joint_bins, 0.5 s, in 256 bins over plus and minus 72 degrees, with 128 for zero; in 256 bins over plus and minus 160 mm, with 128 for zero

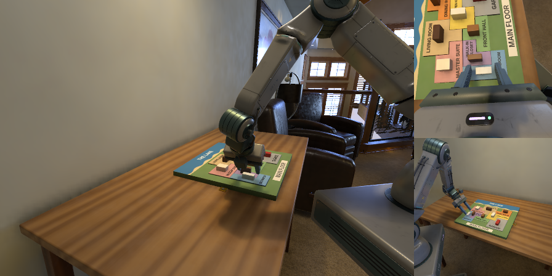R joints -40 40 34 116 114 -69 156, 345 328 60, 51 -39 -77, -61 -79 0, 51. Torso joints 479. Camera -272 588 347, 94 -18 -27, -19 -98 1

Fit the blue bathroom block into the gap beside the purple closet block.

124 118 138 120 143 114 119 176 128
